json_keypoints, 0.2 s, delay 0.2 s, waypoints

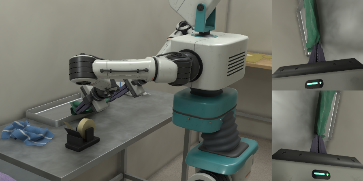R 560 -65 881, 75 18 -63, 64 1 77, 3. L 559 166 880, 76 -17 -63, -64 0 -77, 3. Base. Camera -536 1354 1446, 53 -80 -28, -82 -57 3
{"right": {"points": [469.3, -87.2, 956.5, 552.4, -65.6, 871.9, 566.8, -65.4, 889.1]}, "left": {"points": [468.1, 186.7, 955.8, 551.2, 166.3, 870.9, 566.3, 166.3, 888.9]}, "base": [0.0, 0.0, 0.000]}

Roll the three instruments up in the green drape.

{"right": {"points": [463.7, -88.2, 943.0, 548.9, -66.1, 860.7, 561.5, -66.1, 876.3]}, "left": {"points": [461.6, 187.3, 942.9, 544.9, 167.3, 857.8, 561.5, 167.4, 878.0]}, "base": [-0.2, -0.1, 0.000]}
